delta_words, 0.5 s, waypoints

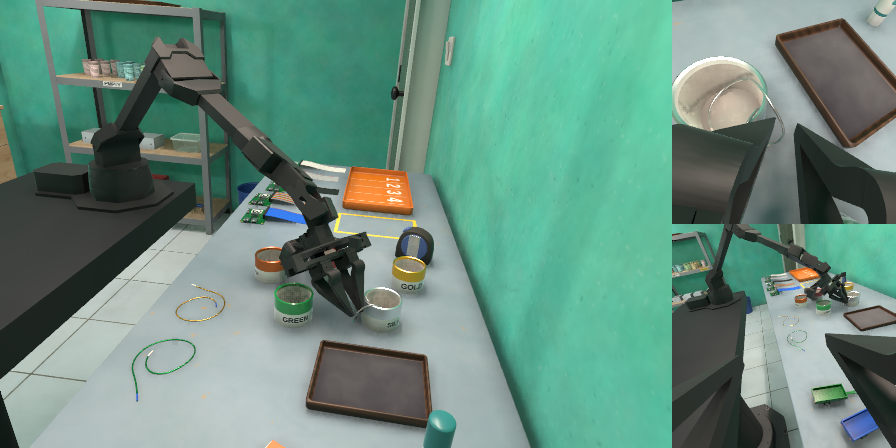R -303 186 158, 24 29 93, 97 -9 -22, 66. L 51 371 534, 45 74 -51, -75 0 -66, 17. Camera 407, 3 40 91, 100 -7 0

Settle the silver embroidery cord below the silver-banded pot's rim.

R right 0 tipaway 0 L right 4 near 3 tipaway 0 close 9
